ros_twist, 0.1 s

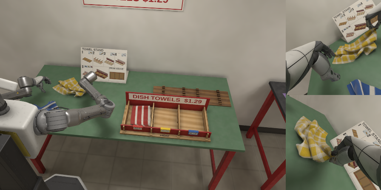R 776 -154 89, 17 0 -99, 79 59 14, 0, tips 18 46 134, 27 57 137, 6 45 132, -11 52 131. L 649 147 147, 21 -14 -97, -97 6 -22, 69, tips 12 -8 134, 25 -93 135, 6 -94 135, -12 -94 132. Base. Camera -593 -746 1363, 71 7 -70, 11 -99 1

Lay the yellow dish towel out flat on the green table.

right_twist: {linear: {x: -0.060, y: -0.134, z: 0.001}, angular: {x: 0.10, y: 0.06, z: -0.12}}
right_gripper: {position: 0.000}
right_thumb: {thumb_x: 0.000, thumb_y: 0.000, thumb_z: 0.000}
right_index: {index_x: 0.000, index_y: 0.000, index_z: 0.000}
right_middle: {middle_x: 0.000, middle_y: 0.000, middle_z: 0.000}
right_ring: {ring_x: 0.000, ring_y: 0.000, ring_z: 0.000}
left_twist: {linear: {x: 0.001, y: -0.004, z: 0.001}, angular: {x: 0.00, y: 0.00, z: 0.00}}
left_gripper: {position: 0.069}
left_thumb: {thumb_x: 0.000, thumb_y: 0.000, thumb_z: 0.000}
left_index: {index_x: 0.000, index_y: 0.000, index_z: 0.000}
left_middle: {middle_x: 0.000, middle_y: 0.000, middle_z: 0.000}
left_ring: {ring_x: 0.000, ring_y: 0.000, ring_z: 0.000}
cmd_vel: {linear: {x: 0.000, y: 0.000}, angular: {z: 0.00}}
